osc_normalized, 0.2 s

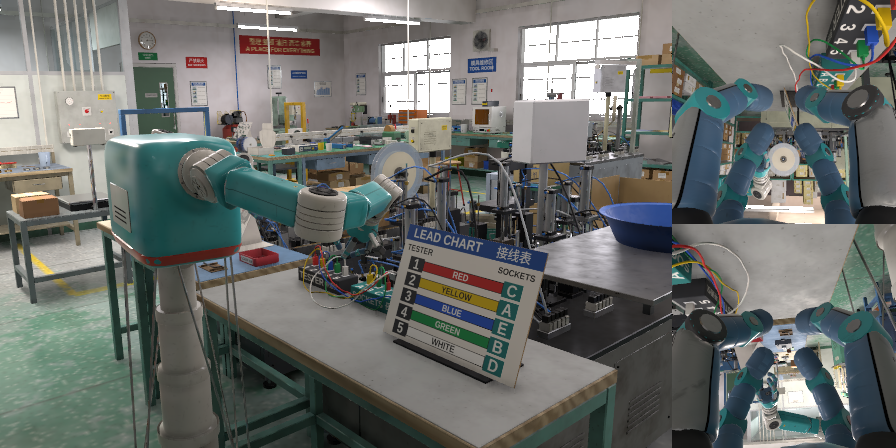R 358 -300 244, -7 65 -76, -69 52 51, 25, tips 0 -19 123, 19 0 123, 0 19 123, -19 0 123. L 408 290 241, 4 -68 -73, 66 57 -49, 25, tips 0 19 123, 19 0 123, 0 -19 124, -19 0 123. Base. Camera -445 -1545 628, 52 83 -21, 85 -53 -2

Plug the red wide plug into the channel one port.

done
